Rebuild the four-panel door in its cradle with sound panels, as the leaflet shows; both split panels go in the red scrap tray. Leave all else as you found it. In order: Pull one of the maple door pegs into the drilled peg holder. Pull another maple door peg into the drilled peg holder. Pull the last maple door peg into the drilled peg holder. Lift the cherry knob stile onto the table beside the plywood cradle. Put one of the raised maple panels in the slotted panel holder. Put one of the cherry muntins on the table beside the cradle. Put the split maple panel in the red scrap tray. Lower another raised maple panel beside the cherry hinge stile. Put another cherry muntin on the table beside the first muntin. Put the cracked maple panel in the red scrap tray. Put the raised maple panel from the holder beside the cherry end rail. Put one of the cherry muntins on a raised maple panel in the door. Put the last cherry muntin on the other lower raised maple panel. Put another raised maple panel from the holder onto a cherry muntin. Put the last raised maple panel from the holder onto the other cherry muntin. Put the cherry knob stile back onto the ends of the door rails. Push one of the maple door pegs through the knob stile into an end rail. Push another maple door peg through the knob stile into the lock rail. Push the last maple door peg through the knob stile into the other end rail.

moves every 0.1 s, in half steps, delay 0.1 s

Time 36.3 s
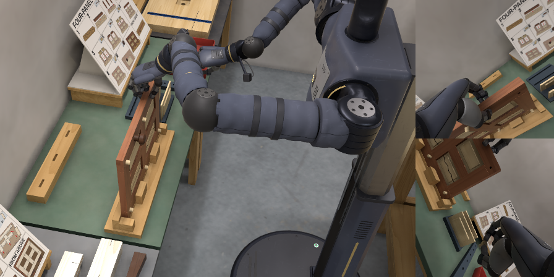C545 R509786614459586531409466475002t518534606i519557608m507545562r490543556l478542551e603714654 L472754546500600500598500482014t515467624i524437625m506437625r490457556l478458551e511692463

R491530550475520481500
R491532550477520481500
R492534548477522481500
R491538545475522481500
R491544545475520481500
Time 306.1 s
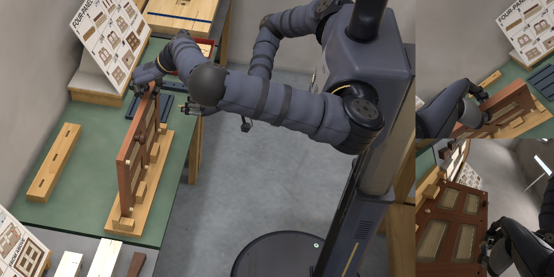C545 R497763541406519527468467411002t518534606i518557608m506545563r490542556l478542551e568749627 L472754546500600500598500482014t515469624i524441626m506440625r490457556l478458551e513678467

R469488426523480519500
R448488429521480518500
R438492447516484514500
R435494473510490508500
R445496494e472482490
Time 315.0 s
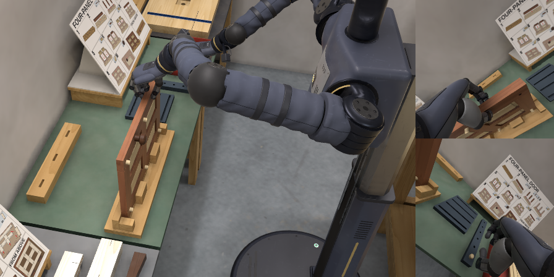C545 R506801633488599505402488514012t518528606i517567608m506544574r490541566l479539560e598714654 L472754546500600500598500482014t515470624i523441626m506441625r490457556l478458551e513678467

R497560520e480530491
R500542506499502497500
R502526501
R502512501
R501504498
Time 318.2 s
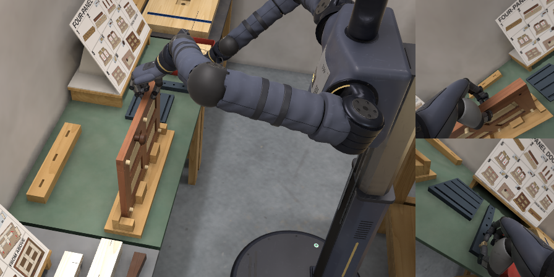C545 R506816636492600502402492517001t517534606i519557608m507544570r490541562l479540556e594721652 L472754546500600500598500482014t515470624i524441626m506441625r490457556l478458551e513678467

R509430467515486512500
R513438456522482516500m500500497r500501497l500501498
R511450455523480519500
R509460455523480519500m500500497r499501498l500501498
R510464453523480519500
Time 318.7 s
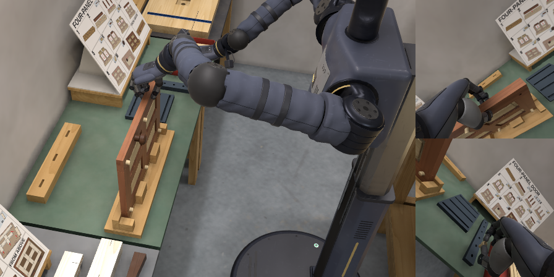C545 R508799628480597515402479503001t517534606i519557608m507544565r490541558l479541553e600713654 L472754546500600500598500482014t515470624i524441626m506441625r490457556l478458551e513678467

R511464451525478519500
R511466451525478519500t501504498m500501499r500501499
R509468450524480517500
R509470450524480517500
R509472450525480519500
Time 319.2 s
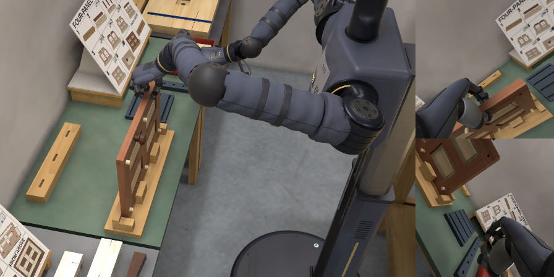C545 R509787614457585532410464475001t518534606i519557608m507545563r490542556l478542551e602714654 L472754546500600500598500482014t515470624i524441626m506441625r490457556l478458551e513678467

R508472448525478519500e492512497
R506472447523478519500
R505472449523480519500
R505474449523480519500
R503474448525480519500
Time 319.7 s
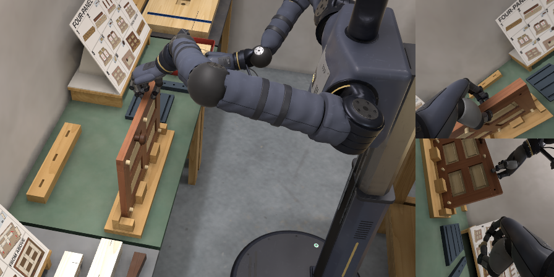C545 R510779600437567539425458449002t518534606i519557608m507545563r490542556l478542551e600719653 L472754546500600500598500482014t515470624i524441626m506441625r490457556l478458551e513678467

R503476450525480519500
R501476449523478519500
R499476449524478517500
R497476448526480517500
R492476449525480519500
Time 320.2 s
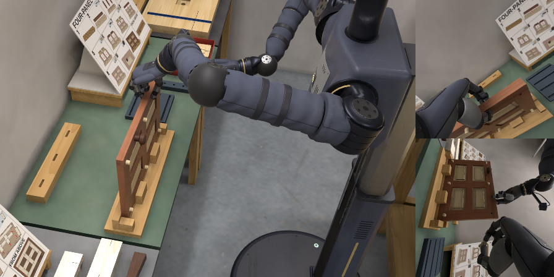C545 R510771586419545538444462426001t518534606i519557608m507545563r490542556l478542551e597726650 L472754546500600500598500482014t515470624i524441626m506441625r490457556l478458551e513678467

R490476450523478519500
R487478453523478519500e477512492
R482478454525480519500
R475478455525480519500
R470482458524478517500
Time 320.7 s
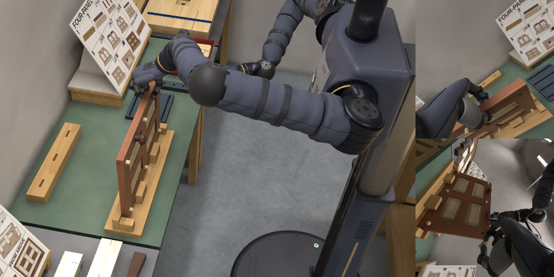C545 R506764574407523530464472411002t518534606i519557608m507545563r490542556l478542551e593730648 L472754546500600500598500482014t515470624i524441626m506441625r490457556l478458551e513678467

R461484465523478519500
R448484472523478519500
R441488482520482515500
R439492492514488509500
R447496501507494505500
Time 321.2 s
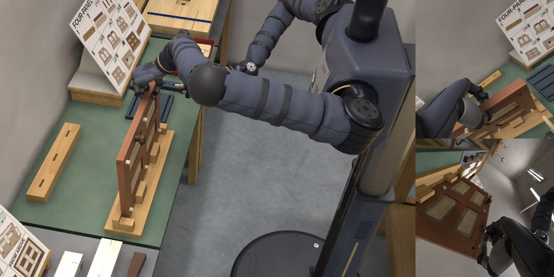C545 R494759564401502514486489402002t518534606i519557608m507545563r490542556l478542551e585733645 L472754546500600500598500482014t515470624i524441626m506441625r490457556l478458551e513678467

R461498503
R477500505
R490498503 Lt502482494m500506498
hold
hold
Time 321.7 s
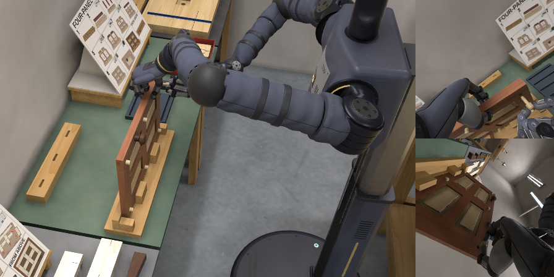C545 R484759565401499512488491401002t518534606i519557608m507545563r490542556l478542551e581733644 L472754546500600500598500482014t515470624i524441626m507441625r490457556l478458551e513678467

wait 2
R500502500500502500500
R497502501
R496500501
R494498500
R494498500
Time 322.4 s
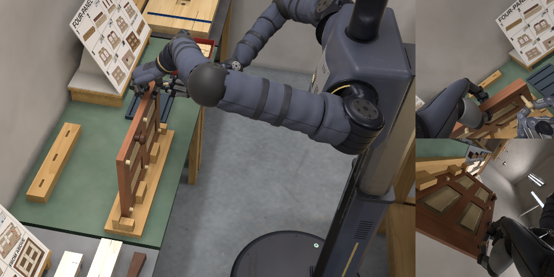C545 R484759565401499513488491401002t518534606i519557608m507545563r490542556l478542551e580734643 L472754546500600500598500482014t515470624i524441626m507441625r490457556l478458551e513678467

R496498499
R496498499
hold
R496500501
R495500502
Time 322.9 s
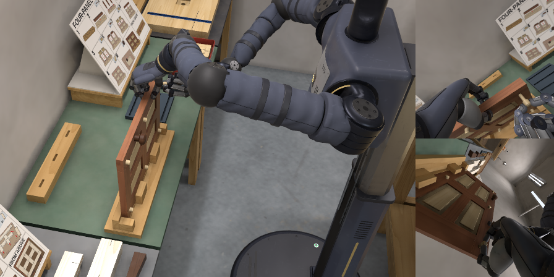C545 R482759565401499513488491401001t518534606i519557608m507545563r490542556l478542551e580734643 L472754546500600500598500482014t515470624i524441626m507441625r490457556l478458551e513678467

R496500501
hold
hold
hold
R496500501
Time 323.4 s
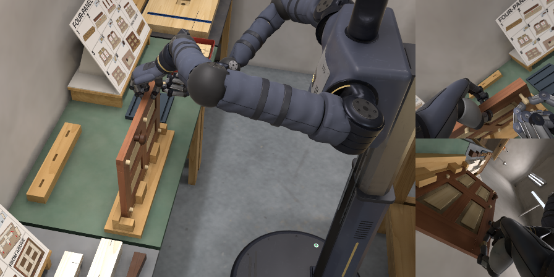C545 R482759565401499513487491401001t518534606i519557608m507545563r490542556l478542551e579734643 L472754546500600500598500482014t515470624i524441626m507440625r490457556l478458551e513678467

R489500502e490496499
R487500502
R487500502
R489500500
R493498502
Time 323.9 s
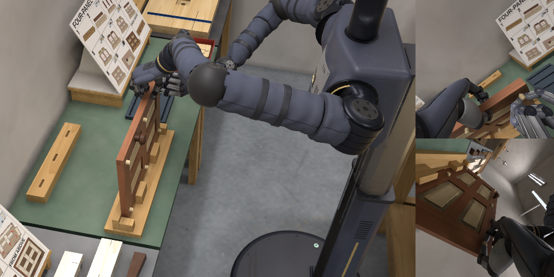C545 R478759566401499513488491401002t518534606i519557608m507545563r490542556l478542551e577734642 L472754546500600500598500482014t515470624i524441626m507440625r490457556l478458551e513678467

Lt503483495m499507497
hold
hold
Rt500502499i501497499
R503500499t499500500i500499500
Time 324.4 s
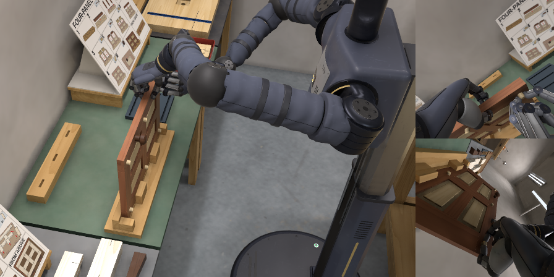C545 R478759566401500513488491401002t518534606i519557608m507545563r490542556l478542551e577734642 L472754546500600500598500482014t516470624i524441626m506441625r490457556l478458551e513678467

Rt500498500i500502500
R503500499t500497501i499503500
R504500499t500496500i499504500
R509500499t500496500i499504500
R514500503t500499499i500504499m500499505r500498503l500499503
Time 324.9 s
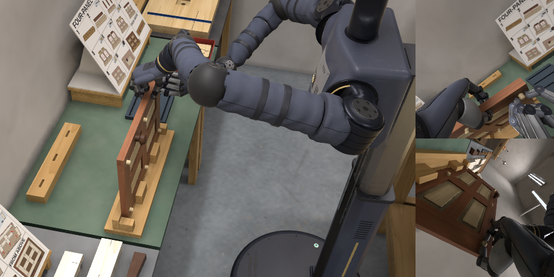C545 R479759566401499513488491401007t518530607i518561609m507545563r490542556l478542551e578734642 L472754546500600500598500482014t516470624i524441626m506441625r490457556l478458551e513678467

R517500506i500503499m500499506r500498506
R512500513m500500506r500500505
R508502520m500500506r500500503l501498503
R502500518m500500505r500500502l501498503
R497500509r500500502l501499503
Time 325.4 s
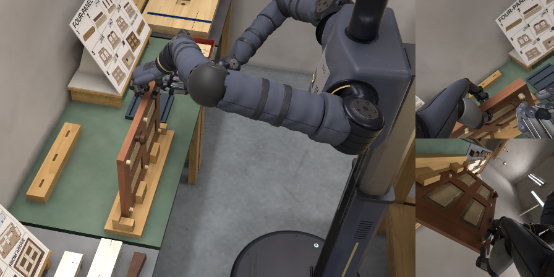C545 R482759569401500513488491401009t518530606i518564608m507544571r490541562l479539555e581732644 L472754546500600500598500482014t516470624i524441626m506441625r490457556l478458551e513678467

R492500506m500500502r500500502
R490500503r500500502l500500502
R491500501r500500502
Rl500500502
R497500501t499500501r500500501
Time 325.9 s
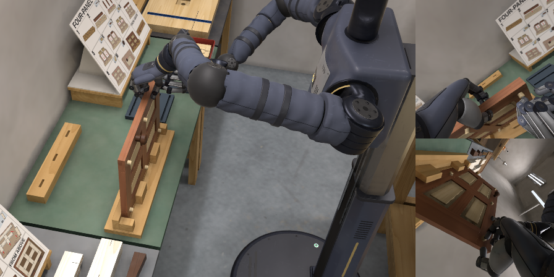C545 R480759570401500512488491401008t518530606i518564607m507544574r490541565l479539559e581732644 L472754546500600500598500482014t516470624i524441626m506441625r490457556l478458551e513678467

hold
Ri499500501
hold
Rt500496500i499505502 Lt501487496i498509497m500505498
R503500499t499488501i497515501 L502498501t500496499i499503499m500502499
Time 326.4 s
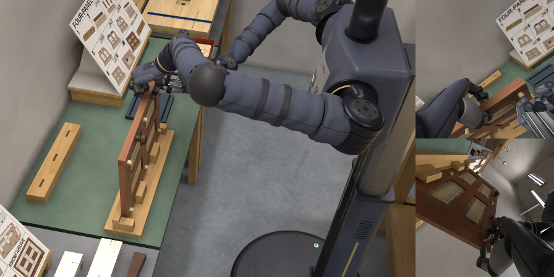C545 R480759570401500512488491401009t517529607i518564607m507544574r490541566l479539560e581732645 L472754546500600500598500482014t516470624i524441626m506441625r490457556l478458551e513678467

R509500499t497483507i496528510 Lt500501500i500499500m500499500
R520498496t497484510i497526510 L502496501t500502500i500498500m500498500
R536498493t498490508i499513508 L501494498t500503500i500497500m500496500
R561498496i501498502 L501484498t500504500i500496500m500496500
R581494498t500498501i501494500 L500470500t500511500i500487500m500488500r500502504l500501502
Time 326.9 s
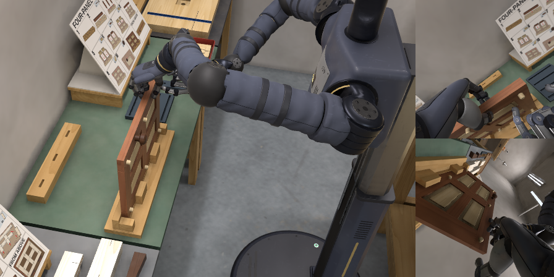C545 R488759569401500512488491401042t514509617i514591618m507544574r490541566l479539560e585731646 L472753546500600500598500482022t516474624i524437626m506437625r490457556l478458551e513677467

R590490502t501499501i501495500e543470521 L502448501t500518500i500480499m500481500l501502505
R585490504e540466520 L505430498t500517500i500480499m500480500r500502507l500501504
R564492505 L519422488t500510500r500500504
R541494504 L537426479r500500502l501502503
R519496500 L550444473r500500502l501502503e518454466
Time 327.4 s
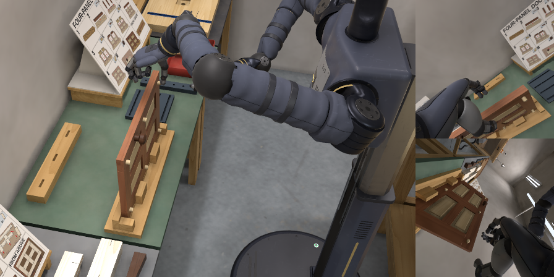C545 R508757570401500513488491401041t515509618i515586618m507544574r490541566l479539560e595723651 L477735544499600500598501482062t515492625i524415625m507415626r490459562l478460556e516667462

L552462472r500500502l501501503
L542480476r500500502
L527492484r500500502
L513498492
Lr500501501l500500501
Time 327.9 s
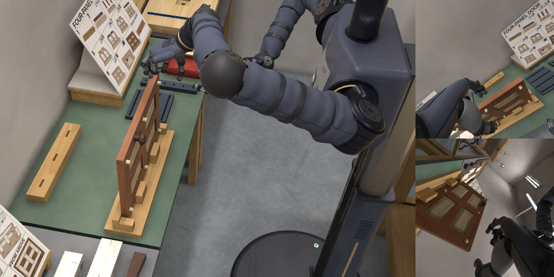C545 R508756570401500513488491401041t515509618i515586618m507544574r490541566l479539560e595723651 L486729539499600500598501482063t515492625i524414625m507414625r490459565l479461559e519661455

hold
hold
hold
hold
hold
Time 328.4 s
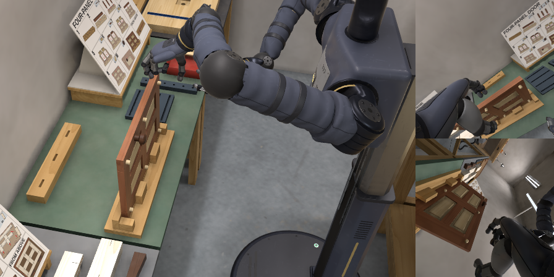C545 R508756570401499513488491401041t515509618i515586618m507544574r490541566l479539560e595723651 L486729539500600500598500482063t515492625i524414625m507414625r490460566l479461560e519661455

hold
hold
hold
hold
hold
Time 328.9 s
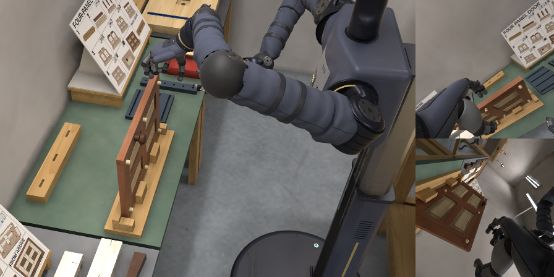C545 R508756570401499513488491401041t515509618i515586618m507544574r490541566l479539560e595723651 L486729539500600500598500482063t515492625i524414625m507414625r490460566l479461560e519661455

done
